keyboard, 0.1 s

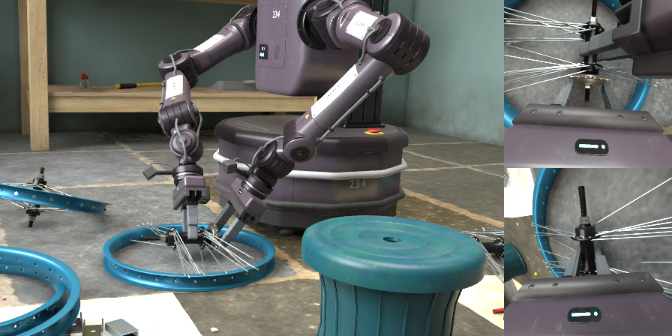R -119 404 1337, 10 86 -49, -33 50 80, 25. L -54 405 1356, -55 83 -1, -33 -21 92, 52. Camera 456, 1 18 98, 100 -4 0

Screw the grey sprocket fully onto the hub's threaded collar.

R> x25 L> d1 w1 x10
